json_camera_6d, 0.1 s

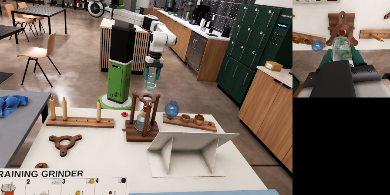R 31 -119 1157, -15 87 46, -94 2 -34, 58. Base. Camera 818, 15 -87 -47
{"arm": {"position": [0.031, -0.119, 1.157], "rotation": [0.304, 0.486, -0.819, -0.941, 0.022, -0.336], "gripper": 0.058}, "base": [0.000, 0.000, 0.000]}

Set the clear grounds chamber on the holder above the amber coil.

{"arm": {"position": [0.026, -0.111, 1.151], "rotation": [0.257, 0.487, -0.835, -0.955, -0.002, -0.296], "gripper": 0.048}, "base": [0.000, 0.000, 0.000]}
